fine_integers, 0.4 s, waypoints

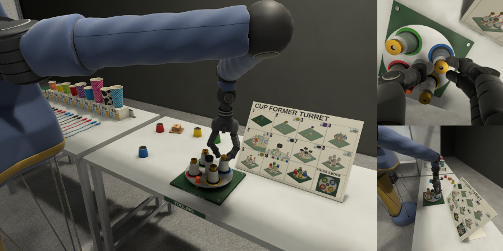R 665 -483 124, 0 0 -100, 37 -93 0, 23, tips 0 -23 177, 15 21 178, -15 22 178. Base. Camera -248 -944 710, 75 53 -40, 57 -82 -2
66524,-48314,12394,-30836,-5866,35,2269,0,-2332,17672,1517,2133,17824,-1517,2241,17829,0,0,0

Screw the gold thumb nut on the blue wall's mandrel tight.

66628,-48263,12347,-31427,-194,6,428,0,-1518,17428,1517,1497,17652,-1517,1278,17621,-2,-2,-3
